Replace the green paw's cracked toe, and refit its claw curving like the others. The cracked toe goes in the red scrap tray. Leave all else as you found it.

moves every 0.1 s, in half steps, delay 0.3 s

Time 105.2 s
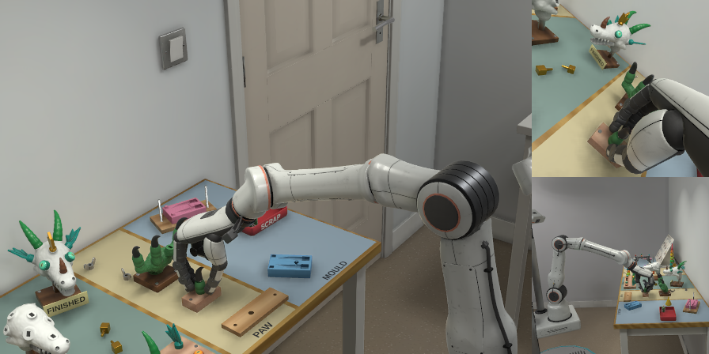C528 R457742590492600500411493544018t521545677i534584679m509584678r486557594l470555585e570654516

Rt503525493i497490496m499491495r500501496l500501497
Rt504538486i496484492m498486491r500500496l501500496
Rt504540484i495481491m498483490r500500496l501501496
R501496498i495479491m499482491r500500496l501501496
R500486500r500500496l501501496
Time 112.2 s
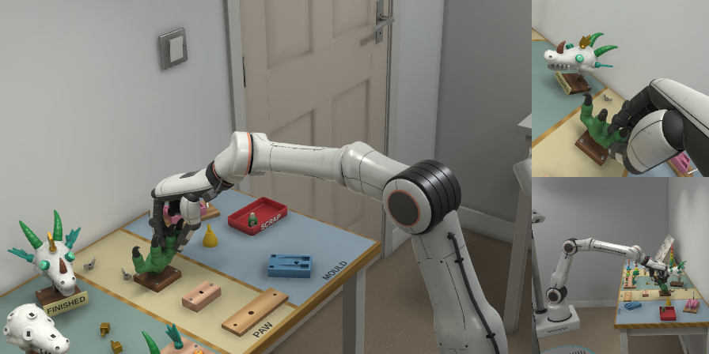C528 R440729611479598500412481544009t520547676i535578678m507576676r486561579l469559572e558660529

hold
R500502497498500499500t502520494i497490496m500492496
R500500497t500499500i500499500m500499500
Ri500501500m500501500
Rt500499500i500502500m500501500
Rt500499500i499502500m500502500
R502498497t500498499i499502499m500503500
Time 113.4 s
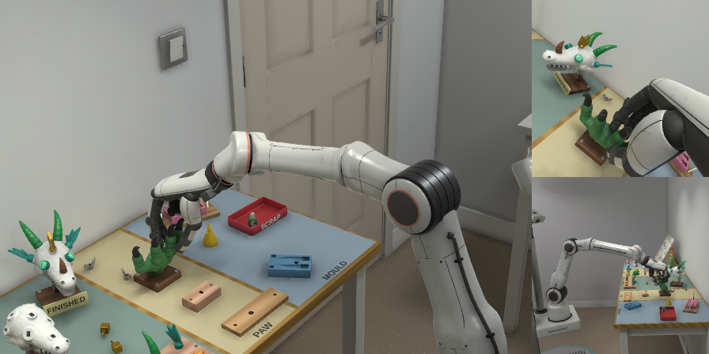C528 R440728610479598500413481546027t521540676i535589678m508587677r486559582l469557574e558660529

R506478495502514504500r500500503l500500502
R506478495502512504500r500500503l500500502
R506480495502512501500r500500503l500500502
R505482496502512501500r500500503l501500502
R504484498502508501500
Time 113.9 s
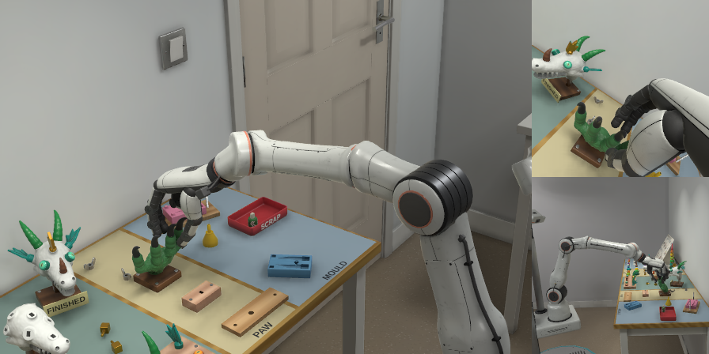C528 R441723610476597505420478556036t521538676i534595678m509595678r486557590l469557581e562657524

R504490498502504501500l501499501
Rl500499501
hold
hold
hold
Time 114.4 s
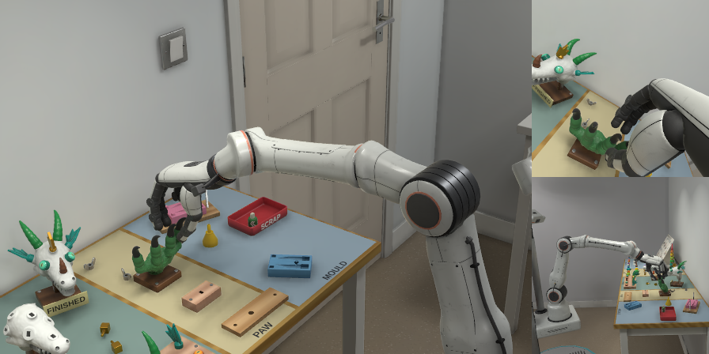C528 R442719609476597508425476561036t521538676i534595678m509595678r486557594l470556584e564656521

hold
R503500500
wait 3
R502498501t500504501i500494500m500494500
R502500501500502500500
Rt500505500i500494500m500494500
R503500500t500506500i500494500m500494500
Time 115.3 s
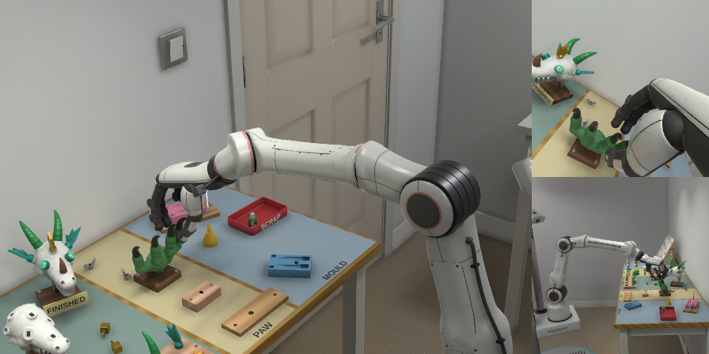C528 R442719609476597508425476561036t521538676i534595678m509595678r486557594l469556584e564656521

Rt500506500i500494500m500494500
Rt500505500i500494500m500494500
Rt500506500i500494500m500494500
Rt500506500i500493500m500494500
Rt500506499i499499499m500494499
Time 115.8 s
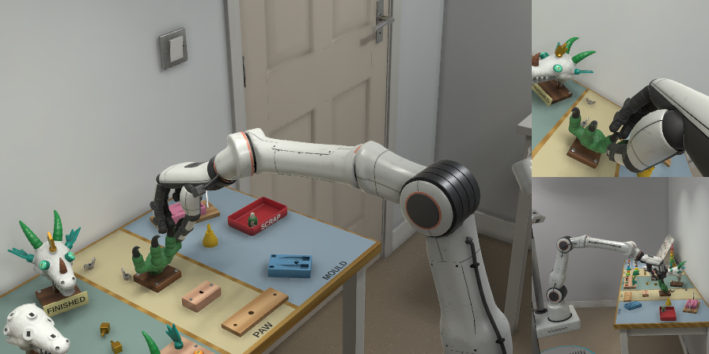C528 R443720610476597508425476562016t521547677i534584678m509584678r486557594l469556584e564656521

Ri499501499m500499499
Rt501507498i499493498m500496498r500500499l501500499
Rt501512496i499489497m499494497r500500496l501501496
Rt501512496i498489497m499493497
R501500498i498492497r500500496l501501496
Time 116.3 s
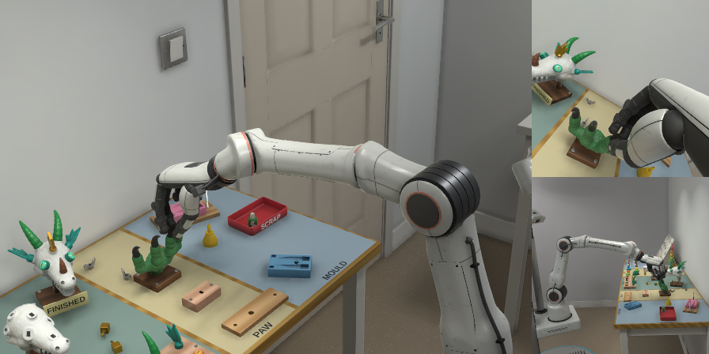C528 R442720610476597508425476562006t521553677i534581678m509579678r486557594l470556584e564656521

R501504498r500500496l501501497
R501508498r500500496l500501497
R502510497t501512496m500493497r500501496l500500497
R502514497t502513495i498491497r500501496l500501497
R501516498t502515495i497490497m500492496r500501496l500501497
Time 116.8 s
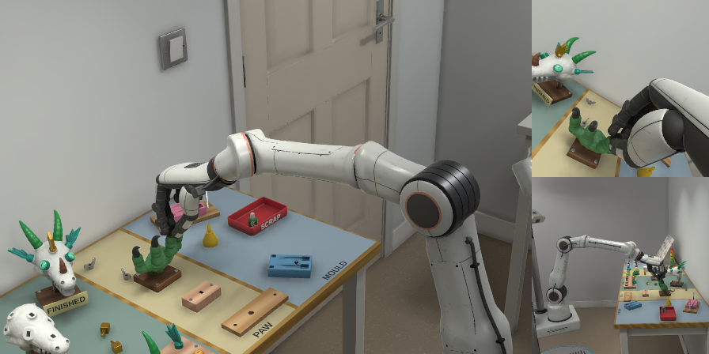C528 R442720610476597509425476562002t521555676i534578678m508578678r486557587l470557578e564656521

R501520498t502516495m500491496r499501496l500501497
R502524497r499501497l500501497
R502528497m499492497r499502498
R501532496
R500538497
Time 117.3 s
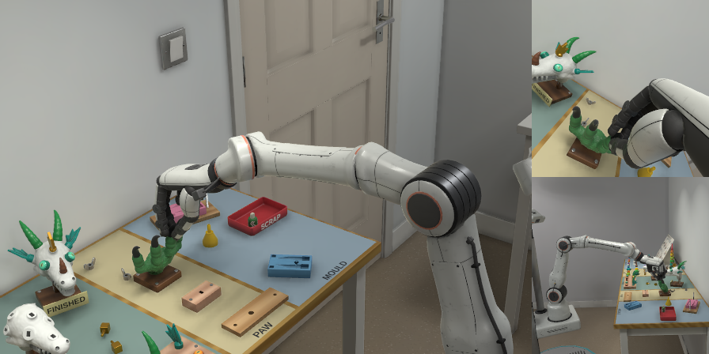C528 R442721610475596509425474561001t521555676i534578678m509577677r486558581l469559573e564656521

R502500501498500499500m500492497r500502499
hold
hold
hold
hold
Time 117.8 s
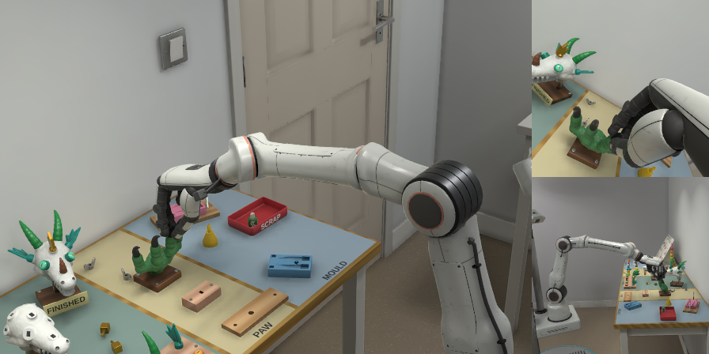C528 R442720610474596510425474561001t521556676i534578679m508578677r486561579l469559572e565656521

hold
R503500500498500496500t501509497i499494498m500495498
Rt500501500i500499500m500499500
Rt500499500i500501500m500501500
Rt500499500i499502500m500502500
Rt500498500i499502500m500502500
R503500500t500497500i499502500m500502500
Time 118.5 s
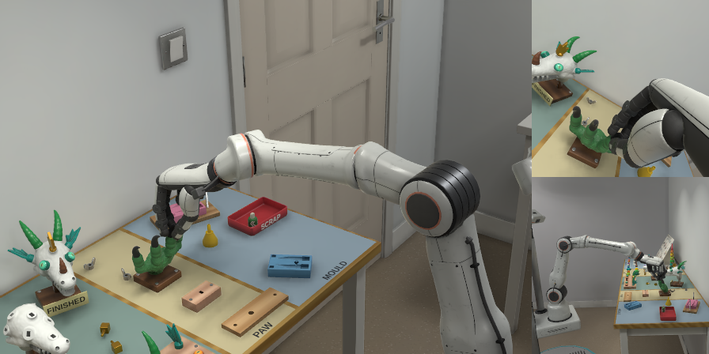C528 R442720610476597509425476561002t521555676i535578679m508578678r486561579l469559572e564656521

Rt500492500i500510500m500508500r500499502l500499502
R504496498t500487501i500517500m500516500r500497509l501497508
R508484496t500483500i499518498m500518500r500499507l500499506
R512472494t500488500i499509499m501511500r500499504l500499503
R519458491r500500503l501498504
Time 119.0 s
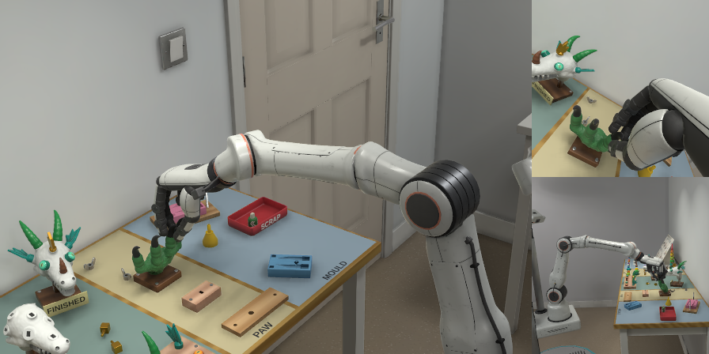C528 R443721610476597508425476562012t521550676i534585679m508583678r486561580l469559572e564656521

R527454487503500500500i500499500l502498504
R540450479508500499500r500500503l501499505
R546458474513500499500r500500503
R541470478513500499500
R529484484508500499500r500499502
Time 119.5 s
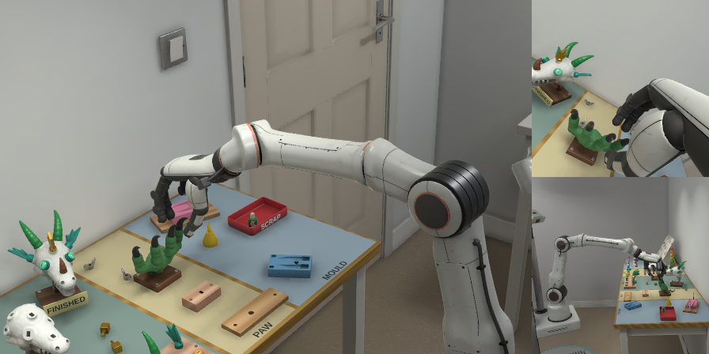C528 R446713608476597509425475561045t521534676i533600678m509600678r486559589l470555581e568655518

R515494493504500498500
Rr500499502
hold
hold
hold
